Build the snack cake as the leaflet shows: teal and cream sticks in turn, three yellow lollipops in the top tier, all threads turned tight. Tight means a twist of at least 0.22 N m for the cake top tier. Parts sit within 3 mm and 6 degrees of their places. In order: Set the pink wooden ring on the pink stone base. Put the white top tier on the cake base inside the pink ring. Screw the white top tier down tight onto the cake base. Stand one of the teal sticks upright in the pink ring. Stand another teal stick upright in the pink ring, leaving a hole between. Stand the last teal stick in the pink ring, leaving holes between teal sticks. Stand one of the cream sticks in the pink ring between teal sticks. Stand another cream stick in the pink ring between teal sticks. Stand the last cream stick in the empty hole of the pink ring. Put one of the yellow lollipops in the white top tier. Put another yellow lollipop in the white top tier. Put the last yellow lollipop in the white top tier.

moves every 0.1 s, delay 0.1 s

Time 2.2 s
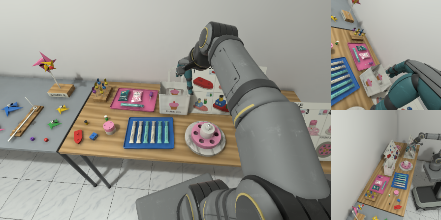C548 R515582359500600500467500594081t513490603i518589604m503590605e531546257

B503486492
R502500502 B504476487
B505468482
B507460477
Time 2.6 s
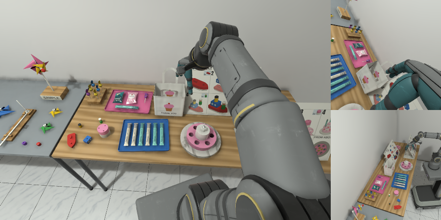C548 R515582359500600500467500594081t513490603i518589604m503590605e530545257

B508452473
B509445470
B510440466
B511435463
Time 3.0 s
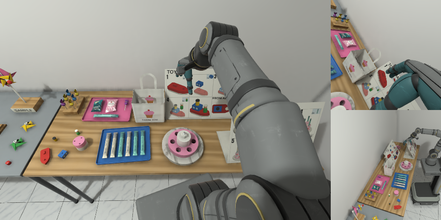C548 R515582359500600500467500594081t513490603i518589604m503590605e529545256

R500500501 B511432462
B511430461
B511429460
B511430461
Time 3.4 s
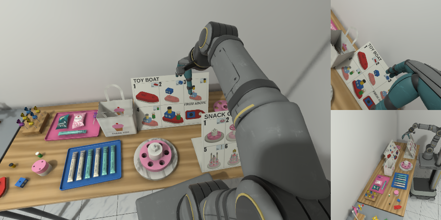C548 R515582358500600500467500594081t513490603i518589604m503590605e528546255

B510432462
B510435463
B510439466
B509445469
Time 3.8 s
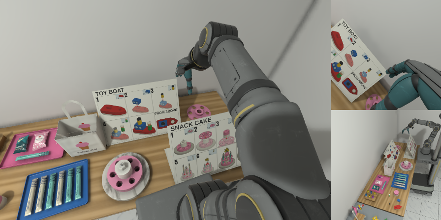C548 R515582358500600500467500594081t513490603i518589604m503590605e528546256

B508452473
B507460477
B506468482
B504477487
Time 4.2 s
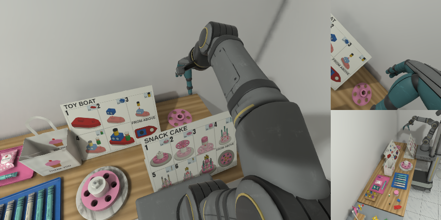C548 R515582358500600500467500594081t513490603i518589604m503590605e529546256

B502486492
hold
hold
hold
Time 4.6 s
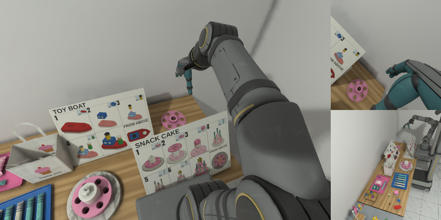C548 R515582358500600500467500594081t513490603i518589604m503590605e531546257

hold
hold
R500521511498502499500t500504501i500497501m500496500
R499542521496505499500t500509501i500491501m500491500
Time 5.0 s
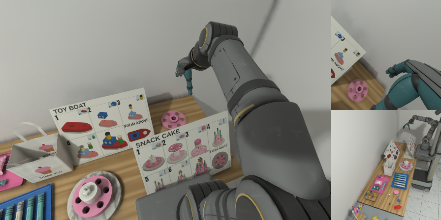C548 R515582359500600500467500594081t513490603i518589604m503590605e531546257

R498559530495507498500t500504501i500497501m500499500
R498564534495507498500t500519502i500488502m500493500
R497565535496507497500t500503500i500497500m500496500
R497566535497506497500i500498499
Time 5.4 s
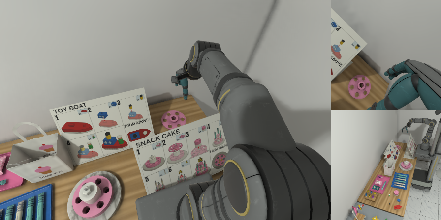C548 R514600367502600494474506596066t513502606i518579607m503583605e529544266

R497566535498506498500i500502499m500499500
R498566535499505498500t500514500i500493501m500494500
R498566535500505499500t500499500i500500499m500499500
R498566535501505499500i500501499
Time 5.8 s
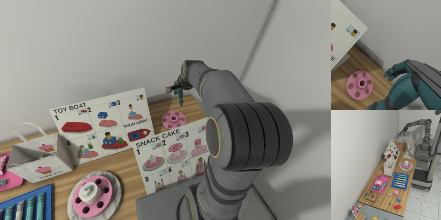C548 R514621378504600491480510598058t513506605i518576606m503577605e526544282

R498566535502505500500t500492499i500504499
R498566535503505500500
R498565535504504501500
R498565535505504502500
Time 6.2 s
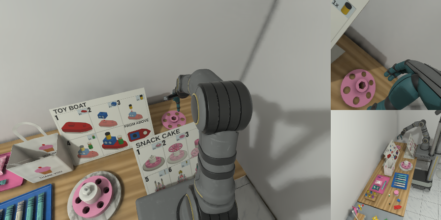C548 R513642389504600492486509599067t513500605i518579605m503579605e523549300

R498566534506504503500
R499565532507504503500
R499563524506503503500
R500558515
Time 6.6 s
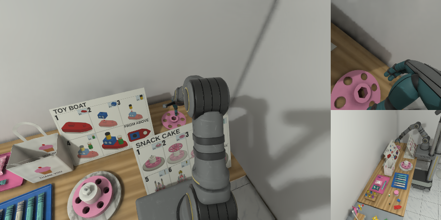C548 R512663400501600497490503599067t513499604i518579605m503579605e522560316

R499541507
hold
hold
hold
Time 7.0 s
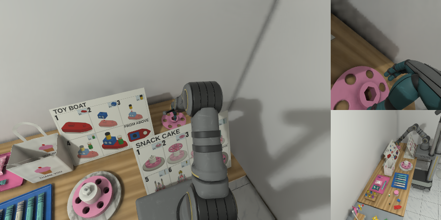C548 R512675402500600500491500600067t513499604i518579605m503579605e523569325

hold
R501513500500501500500
R502524500
R501532500
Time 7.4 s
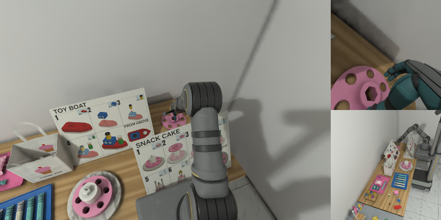C548 R512677403500600500491500600067t513499604i518579605m503579605e523570326

R501530500
R500521500
hold
hold
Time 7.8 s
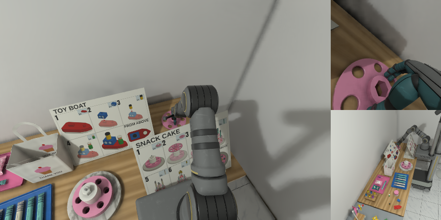C548 R512686402500600500491500600067t513499604i518579605m503579605e523576330

Rt500503500i500497500m500497500
Rt500505500i500495500m500495500
Rt500505500i500495500
Rt500505500i500495500m500495500
Rt500505500i500495500m500495500
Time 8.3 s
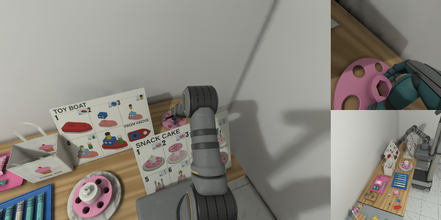C548 R512686402500600500491500600059t513503604i518575605m504576605e523577330

Rt500505500i500495500m500495500
Rt500505500i500495500m500495500
Rt500505500i500495500m500495500
Rt500499500i500501500m500495500
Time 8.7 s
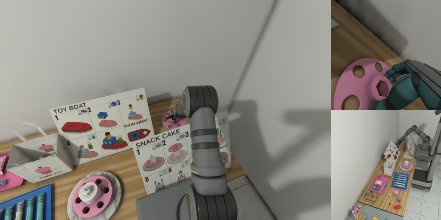C548 R512686402500600500491500600050t513508604i518570605m504571605e523577330

Rt500499500i500501500m500495500
Rt500506500i500496500m500499500
Rt501518498i500489499m500497499
Rt502528495i499483497m500493498
Rt502529494i499482497m500491498
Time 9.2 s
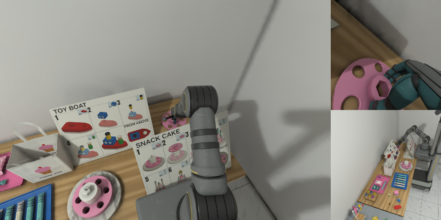C548 R512686402500600500491500600046t513509604i518568605m503568605e523577330

R501500501t502529493i499481496m500490498
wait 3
R500500500
hold
hold
R500485500
R500468500
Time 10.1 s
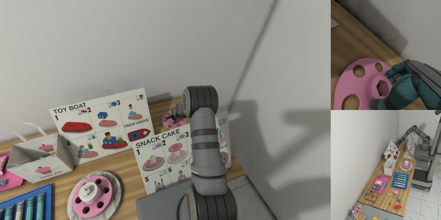C548 R512686402500600500491500600045t512510604i518568605m503567605e523577330

R500452500501500500500
R500443499503500500500
R500436499505499501500
R499430499508499501500
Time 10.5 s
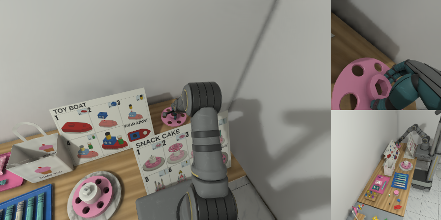C548 R512674402500600501491499600044t512511604i518569605m503566605e523569325

R500427499510498501500
R500426499511498501500
R500425498512498500500
R497426496512497500500
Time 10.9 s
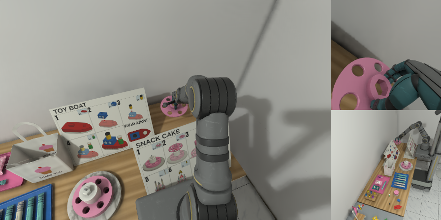C548 R512652403499599511490489599044t512511604i518569605m503566605e525557313

R492428492512496499500
R485431486512494498500
R473439478511491498500
R463449470509488497500
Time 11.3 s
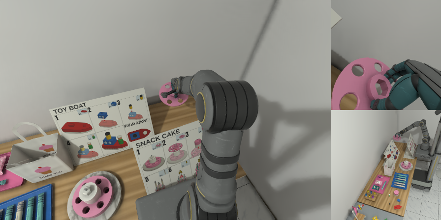C548 R510629401499597525486475596044t512511604i518569605m503566605e525548298

R453465464506485497500
R447478459503484496500
R443489457501482496500
R442495456500481496500
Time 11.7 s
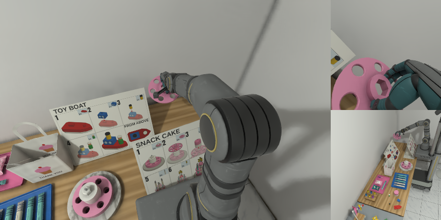C548 R497615391498594533471468590044t512511604i518568605m503566605e525544284

R441498455500481496500
R440499455500480496500
R441500454500480495500
R441500455500479496500
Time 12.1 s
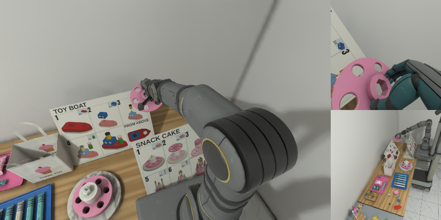C548 R478614376495594533451469582044t512511604i518568605m503566605e524544276

R441500455500479496500
R440500455501479497500
R440500455501479498500
R441500455500479498500
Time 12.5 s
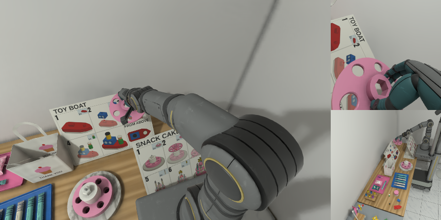C548 R459614362493595532433472568044t512511604i518568605m503566605e524543273

R441500455500479499500
R441500455499479499500
R441500455499480500500
R442501454498480501500
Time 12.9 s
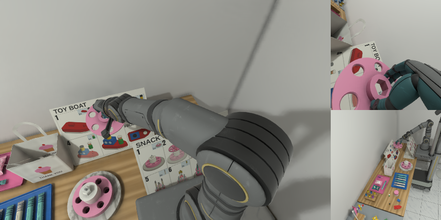C548 R440614347487595530418473551044t512511604i518569605m503566605e523544274

R444506454497481501500
R448513453495482500500
R459526452493483497500
R472539454491485493500
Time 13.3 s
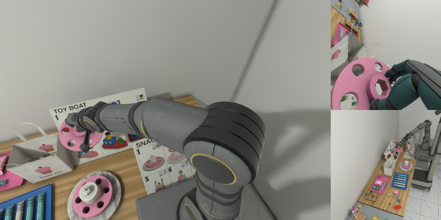C548 R422615332482595524409474533044t512511604i518569605m503566605e518544280

R489551459490488490500
R502558464489491488500
R512562469488493487500
R515561472487495487500
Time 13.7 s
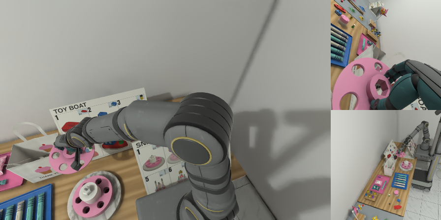C548 R416630318488599512403486521044t512511604i518569605m503566605e511547287

R513544481490497490500
hold
R504508496498499498500
R502502499
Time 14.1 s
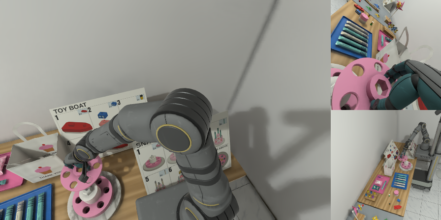C548 R421646310500600500402500518044t512511604i518569605m503566605e506550293

hold
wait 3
R501499502
hold
hold
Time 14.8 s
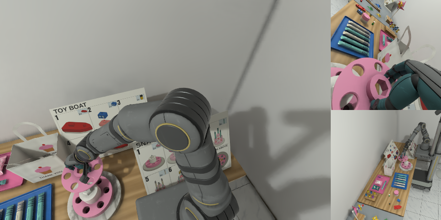C548 R421646310500600500402500517044t512511604i518569605m503566605e506550293

R501499501
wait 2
R506502485499499501500
R510505469499498501500
R513510461498498502500
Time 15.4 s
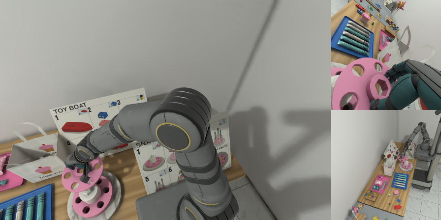C548 R421646309500600500401500517044t512511604i518569605m503566605e507550293

R512515463498498502500
R509520475
R505522486
R503517495
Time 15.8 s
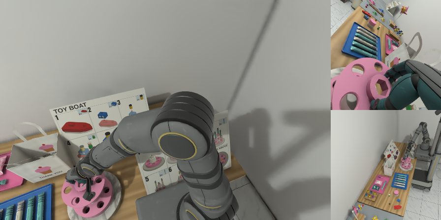C548 R425651298498600498401498515044t512511604i518569605m503566605e506549289

R501510499
hold
hold
hold
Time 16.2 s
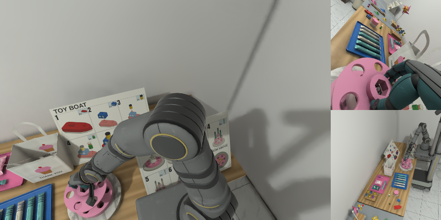C548 R425655296498600498401498515044t512511604i518569605m503566605e504550290

R501500501
R501502501
R501504501
R500506501
R500507500
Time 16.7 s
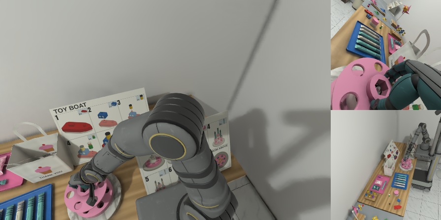C548 R425656296498600498401498515044t512511604i518569605m503566605e503550290

R500507500501500500500
R501507501
R501507501
R501507501
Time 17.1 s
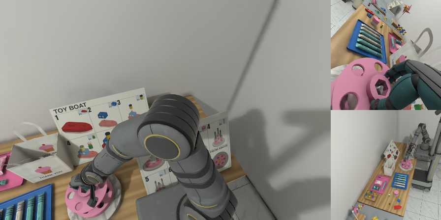C548 R425658296498600498401498515044t512511604i518569605m503566605e501551290

R501506501
R501506501
R501506501
hold
